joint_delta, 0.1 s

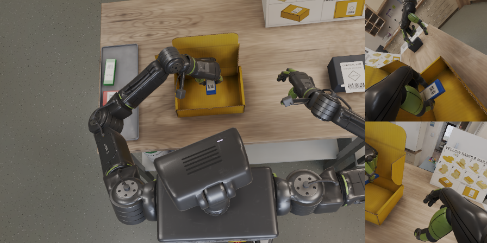R joints 79 87 -86 138 52 -47 73, 406 -245 999, 13 34 -93, 99 -3 12, 63, tips 15 8 124, 24 85 125, 6 86 126, -10 41 65, -21 39 60. L joints 61 24 -56 97 79 -75 -31, 466 -8 974, 11 -4 -99, 0 100 -4, 16, tips 16 -25 124, 16 -68 125, 7 -45 63, -10 -42 56, -22 -42 51. Torso joints 436. Base. Camera -87 -12 2179, 32 8 -94, -4 -99 -10

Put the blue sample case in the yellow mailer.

R500499500501499499501499t500501500m500500500r500500500l500500500 L499445477466464522511485t502481495i502519494m500500500r500500500l501501500 B500500500
